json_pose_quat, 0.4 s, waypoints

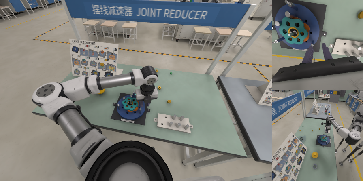R 578 -113 906, 2 1 -100, 0 -100 -1, 31. Base. Head -9 49. Camera 247 -11 1420, 65 -10 -75, -15 -99 0
{"arm": {"position": [0.578, -0.113, 0.906], "rotation": [0.004, -1.000, 0.000, -0.008], "gripper": 0.031}, "base": [0.000, 0.000, 0.000], "head": [-0.149, 0.849]}

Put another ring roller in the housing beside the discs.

{"arm": {"position": [0.474, -0.239, 0.882], "rotation": [0.001, -1.000, 0.000, -0.002]}}
